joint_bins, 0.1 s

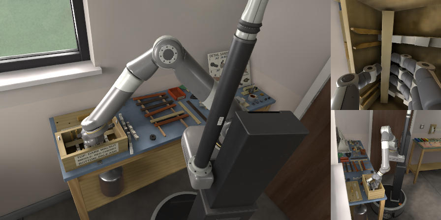R joints -68 46 21 102 -92 52 -71, 258 611 46, 52 22 -82, -76 -31 -57, 18, tips 0 -22 175, 30 19 178, 0 19 178, -30 20 178. Torso joints 820. Base. Camera -500 416 866, 75 -17 -63, -13 -99 11

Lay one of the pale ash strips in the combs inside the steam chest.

128 128 128 128 128 128 128 5 128 127 129 128 128 128 128 128 128 128 129 129 128 128 128 128
